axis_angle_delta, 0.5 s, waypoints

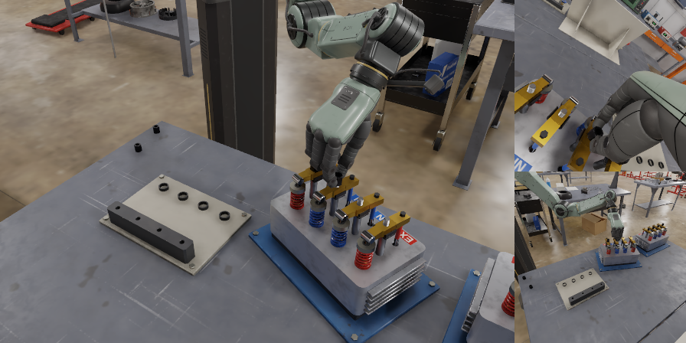R 713 -246 199, 0 -3 -100, 16 -99 3, 2, tips 15 41 149, 24 71 149, 8 54 84, -13 51 74. Base. Camera 1205 -687 703, -69 39 -61, 50 87 -1

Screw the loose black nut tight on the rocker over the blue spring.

position: 0.1 0.0 0.1; rotation: -0.43 -0.80 -0.42 0.1; gripper: 1.0; thumb: 0.4 -0.5 -0.1; index: -0.1 0.6 -0.1; middle: 0.0 0.0 -0.1; ring: 0.0 0.0 -0.1
